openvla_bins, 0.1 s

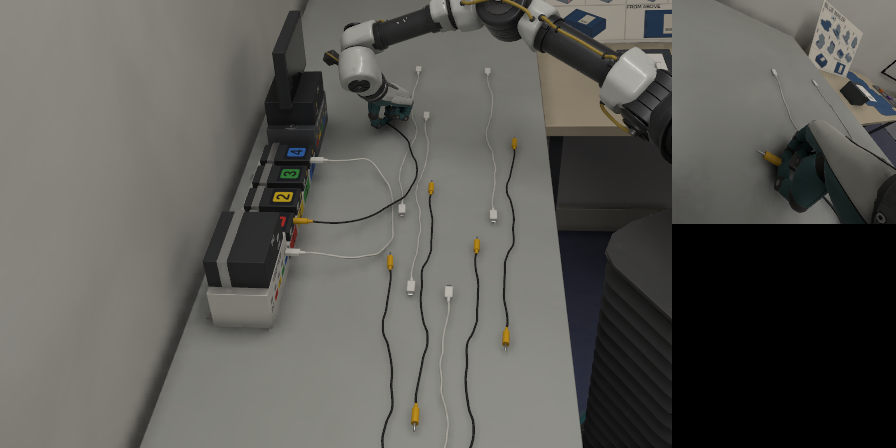R 109 -216 1835, -1 72 70, 74 -46 48, 0, tips 17 38 106, 19 51 108, 7 44 65, -10 41 58, -21 40 53. Base. Camera 1815, -8 -78 -62

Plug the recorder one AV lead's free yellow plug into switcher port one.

128 125 121 127 124 123 0 128 129 127 128 128 127 128 128 128 128 128 128 128 128 128 128 128 128
